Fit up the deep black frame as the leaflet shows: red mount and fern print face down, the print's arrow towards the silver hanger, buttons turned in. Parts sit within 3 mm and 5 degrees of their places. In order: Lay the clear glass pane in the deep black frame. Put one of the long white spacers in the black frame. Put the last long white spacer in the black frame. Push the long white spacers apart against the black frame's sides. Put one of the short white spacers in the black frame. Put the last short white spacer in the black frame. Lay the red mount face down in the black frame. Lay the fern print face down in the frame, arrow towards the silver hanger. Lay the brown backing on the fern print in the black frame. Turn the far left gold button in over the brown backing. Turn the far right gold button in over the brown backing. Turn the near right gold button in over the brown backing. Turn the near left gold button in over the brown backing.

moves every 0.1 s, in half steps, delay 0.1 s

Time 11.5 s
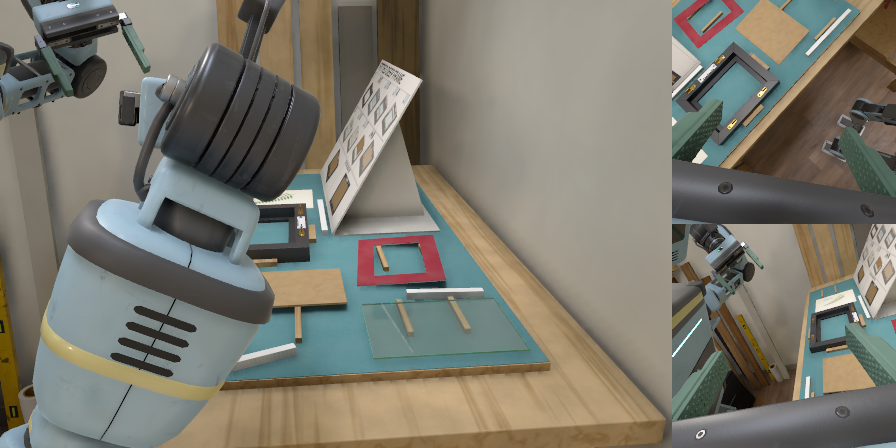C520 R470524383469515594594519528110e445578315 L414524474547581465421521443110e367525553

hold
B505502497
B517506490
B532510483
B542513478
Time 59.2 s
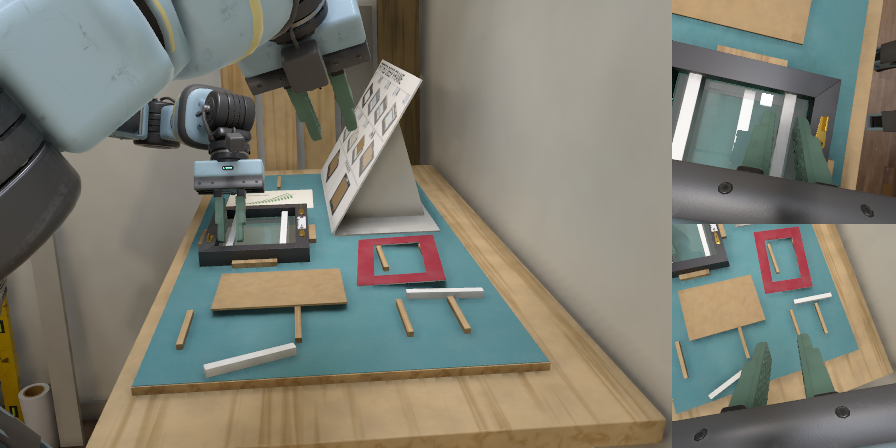C520 R499530398525582552596474495026e459514304 L456587470504587450400500493020e405556555

L536492559500500500513
L538500563e484484512
L531506553
L518516532
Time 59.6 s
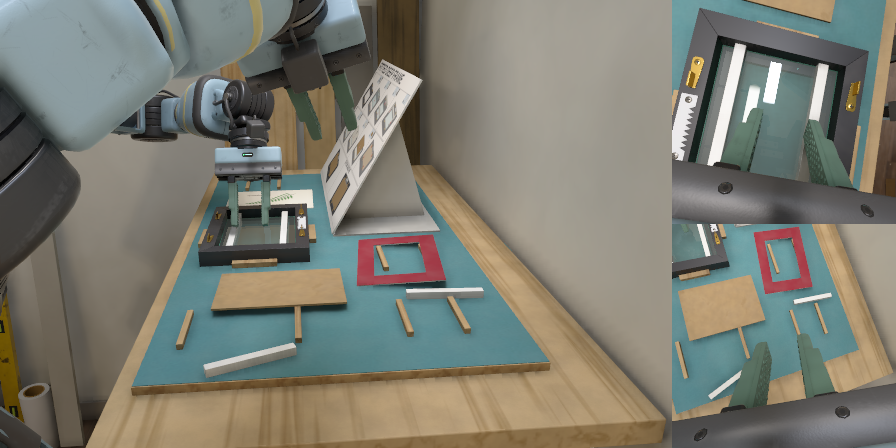C520 R499529398525582552596474495026e459514304 L463585482503587450400500493040e402552557

L508524515500500500540
L503518503500500500540
L500508500500500500534
hold
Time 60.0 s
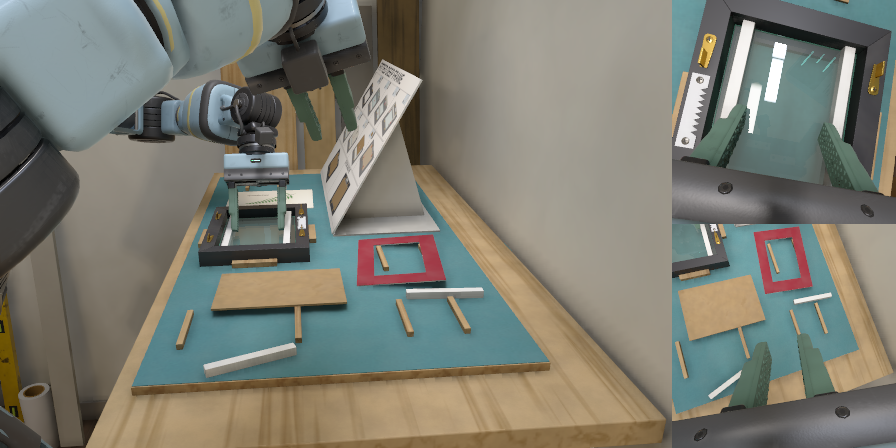C520 R499530398525582552596474495026e459514304 L465588485503586450400500493076e401553558

hold
hold
L500496500500500500491
L500476500
L500454500500500500490
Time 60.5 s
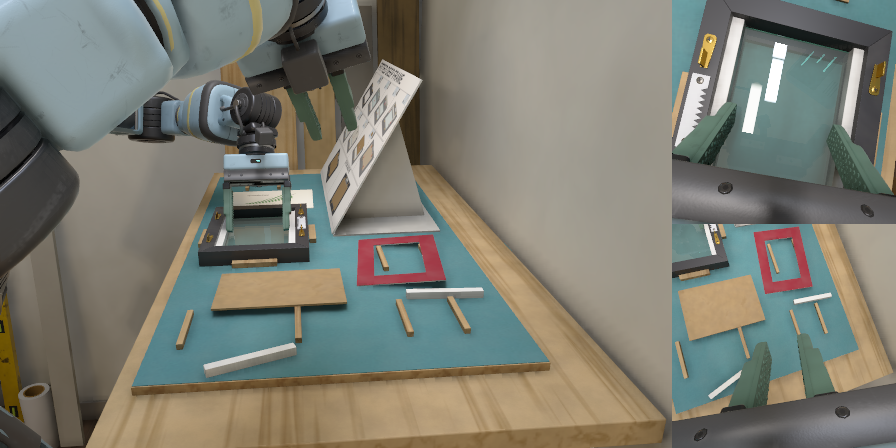C520 R499530398525582552596474495026e459514304 L465588485503586450400500493080e401553558

L500450500
L500458500
L500476500
hold
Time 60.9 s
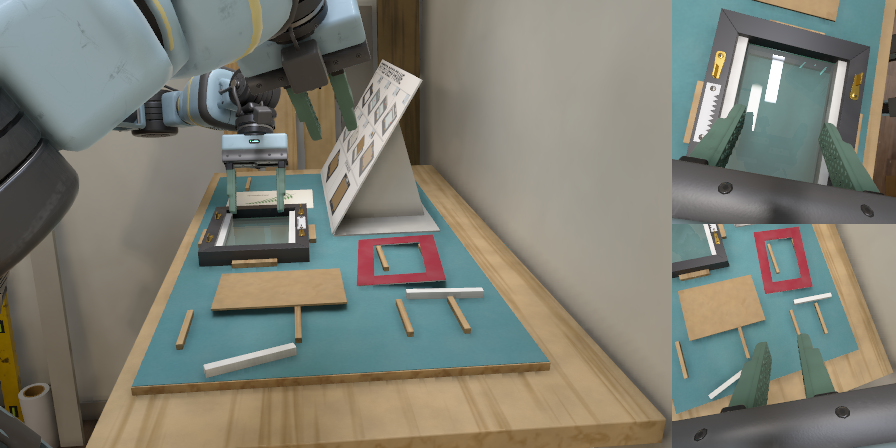C520 R499530398525582552596474495026e458514304 L465579485503586450400500493070e403550558

L500500500
hold
R501500501500502500503 L501498501500498500500
R510504508500514503500 L514486512499484499500
R519510518501530507500 L527472524499468499500
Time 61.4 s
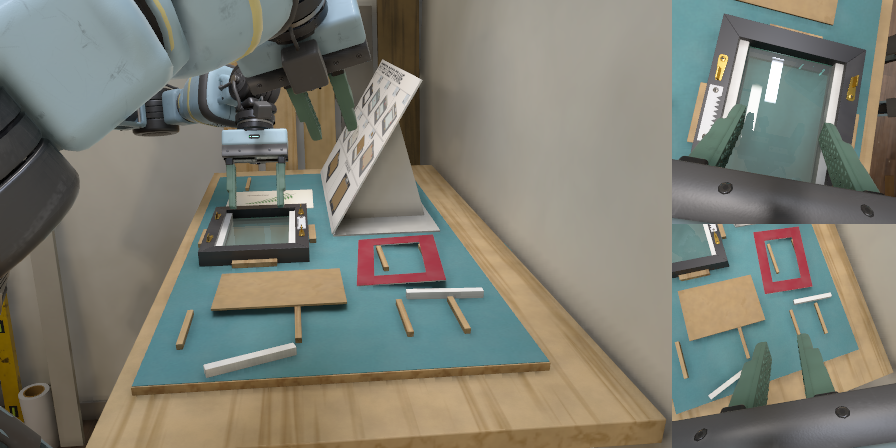C520 R499530398525582552596474495027e459514304 L465578485503586450400500493070e403549558

R528522531502544509500 L542470541496454498500
R538536539502556509500 L552474552496446498500
R542550543504560510500 L556482560496440498500
R544556546507562510500 L558488561495438497500
